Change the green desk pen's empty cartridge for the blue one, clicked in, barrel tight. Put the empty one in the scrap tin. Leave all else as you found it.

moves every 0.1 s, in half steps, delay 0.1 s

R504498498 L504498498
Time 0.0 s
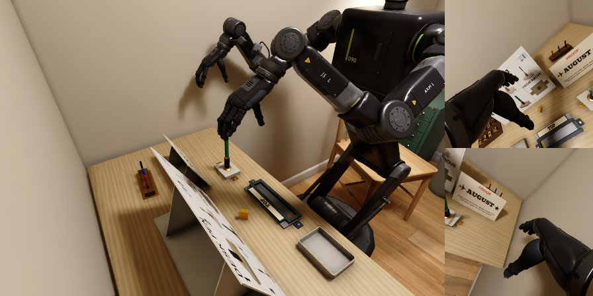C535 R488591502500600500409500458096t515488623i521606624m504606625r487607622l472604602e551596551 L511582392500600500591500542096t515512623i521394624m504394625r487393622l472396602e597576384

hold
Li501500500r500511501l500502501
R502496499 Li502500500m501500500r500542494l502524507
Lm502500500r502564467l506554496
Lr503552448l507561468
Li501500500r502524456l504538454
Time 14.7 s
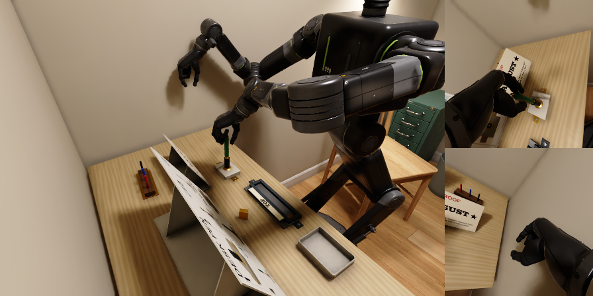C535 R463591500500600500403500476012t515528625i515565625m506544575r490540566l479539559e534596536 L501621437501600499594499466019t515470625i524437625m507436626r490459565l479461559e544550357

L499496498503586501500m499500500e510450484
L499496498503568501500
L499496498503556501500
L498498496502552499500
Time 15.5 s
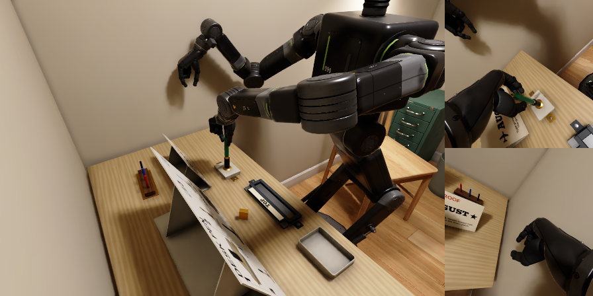C535 R463591500500600500403500476012t515528625i515565625m506544575r490540566l479539559e534596536 L501621437500600499528499404019t515470624i524437625m506436626r490459566l479461559e547547352

L502498499500590500500e487580546
L502500499500608500500
L501498502500622500500
L501498502500624500500
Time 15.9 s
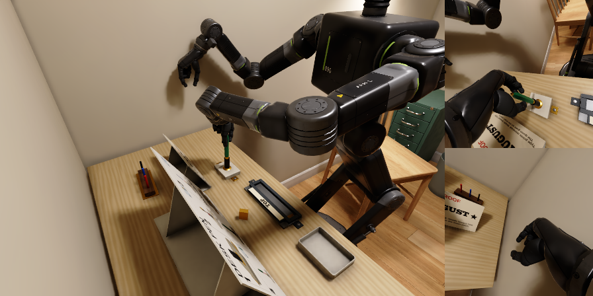C535 R464590500500600500403500476012t515528625i515565625m506544575r490540566l479539559e534596536 L501621437501600500467500406019t515470624i524437625m506436626r490459566l479461559e545563359

L502498499499626503500e456486630
L502498499499624503500t500497500i500501500m500503500
L501496497498626501500t500495500i500504500m500506500
L502496499496620502500t500495500
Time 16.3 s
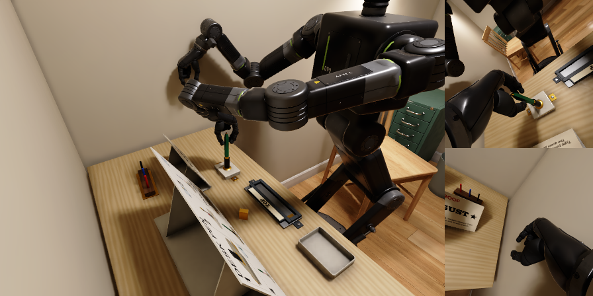C535 R463590500500600500403500476012t515528625i515565625m506544575r490540566l479539559e534596536 L500621437500600501408501461016t515469624i524437625m506437626r490459566l479461559e537562382

L501494497496584502500t500495500i500504500m500506500e493478581
L501496497496540502500t500500499i500504500m500506499
Li500504500m500506499
Li500503500m500501499
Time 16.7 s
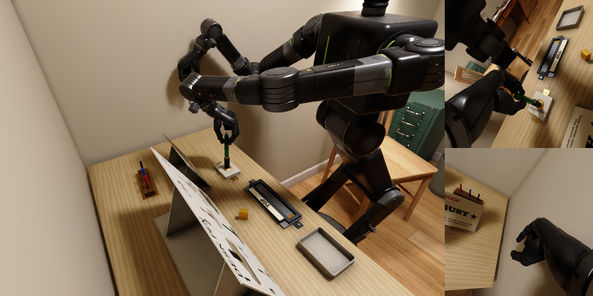C535 R463590500500600500403500476012t515528625i515565625m506544575r490540566l479539559e534596536 L501621437501600501400501507009t515467625i524442625m506444626r490459566l479461559e535559398

Lt500489498i499502499m500503498r500500499
L501498497498480501500t501481495i499505498m500507497r500500497l500500498
L501498497499436503500t502478493i498507497m500509496l501500497
L502498495501398502500t502482494r500500497
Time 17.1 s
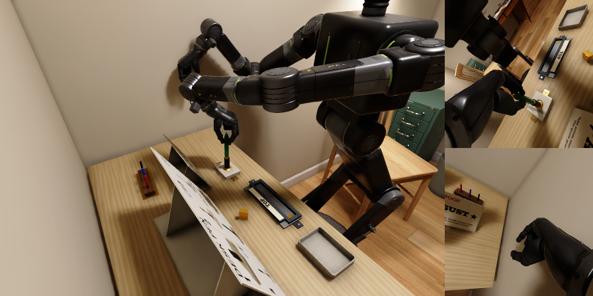C535 R463590500500600500403500476012t515528625i515565625m506544575r490540566l479539559e534596536 L500621437500600500400500499006t515464624i524442625m506444626r490459564l479461558e535559398

L504498494501378502500t502484494r500500497l501499497e516518377
L504498494500374500500t502485495
L505498496500374500500m499508496r500500497l500500498e535510372
L505498496502376499500i499507497r500500497l500500498
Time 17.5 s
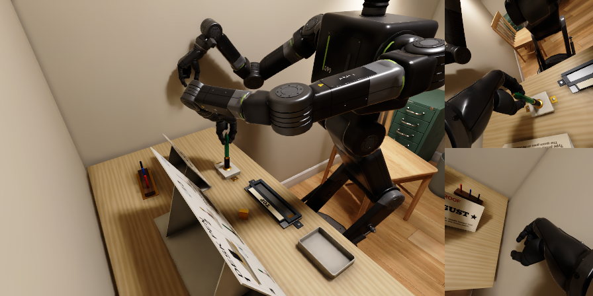C535 R463590500500600500403500476012t515528625i515565625m506544575r490540566l479539559e534596536 L500621437500600499430499428006t515464624i523442625m506444626r490459561l479460555e538562377

L505498496503378501500t502486495m499509496l500500498e546494389
L505498497503384501500r500499497l500499498e539474410
L504498498501400502500
L504498500503414501500e516450459
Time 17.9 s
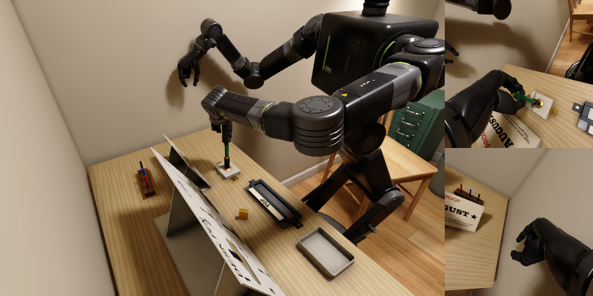C535 R464590500500600500403500476012t515528625i515565625m506544575r490540566l479539559e534596536 L500621437500600499501499400005t515464624i524442625m505444626r490459558l479460552e546561356

L504498500503424501500t502487496m500508496r499499499l500499499
L504498500503428501500e501442488
L504498500500432500500
L504498500500434500500
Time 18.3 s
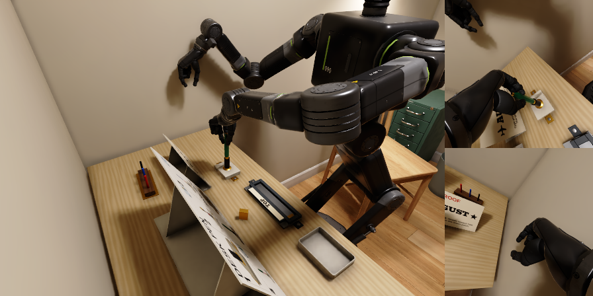C535 R463590500500600500403500476012t515528625i515565625m506544575r490540566l479539559e534596536 L501621437500600500550500413005t515464624i524442625m506445625r490458556l478459551e548551350

L505498502502428499500
L504498500502416499500
L504498500500404500500
L504498503500392500500
